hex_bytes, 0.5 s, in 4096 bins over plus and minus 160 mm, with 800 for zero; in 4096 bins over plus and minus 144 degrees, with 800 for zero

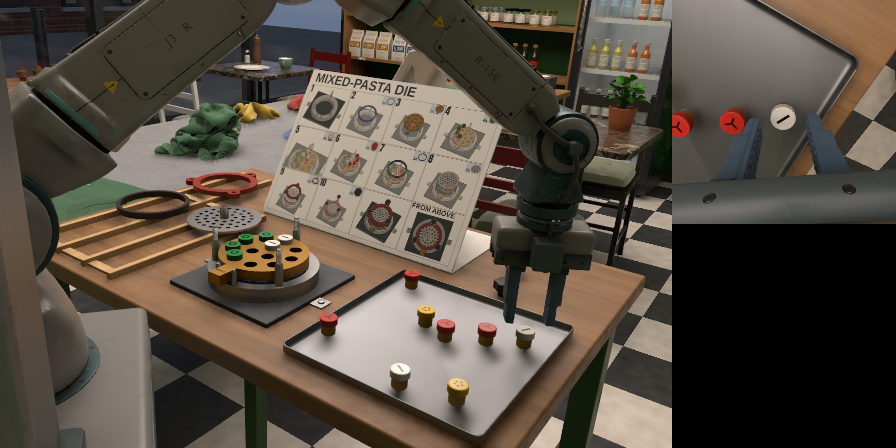R 256 384 703, 0 100 0, 100 0 -9, 38. Base. Camera 437, 1 36 93, 100 -3 0

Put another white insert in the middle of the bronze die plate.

8067FA8E1800800800A71800800800
